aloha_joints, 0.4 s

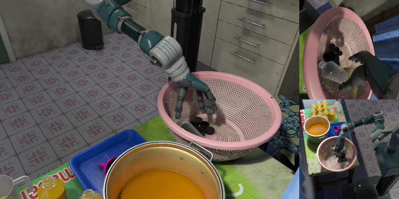R joints -47 56 29 115 86 -56 -92, 323 -381 134, 33 -21 -92, 20 97 -15, 92, tips 15 -8 124, 21 97 127, 4 102 125, -12 102 122, -28 101 104. Torso joints 678. Camera 744 -883 670, -63 49 -60, 61 79 0
[-0.828, 0.981, 0.512, 2.000, 1.505, -0.972, -1.599, 0.96, 0.015, -0.008, 0.124, 0.021, 0.097, 0.127, 0.004, 0.102, 0.125, -0.012, 0.102, 0.122, -0.028, 0.101, 0.104, 0.678]

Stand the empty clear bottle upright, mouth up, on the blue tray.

[-0.816, 0.992, 0.484, 1.980, 1.511, -0.975, -1.663, 0.96, 0.015, -0.008, 0.124, 0.021, 0.101, 0.125, 0.004, 0.102, 0.125, -0.012, 0.102, 0.122, -0.028, 0.101, 0.105, 0.678]
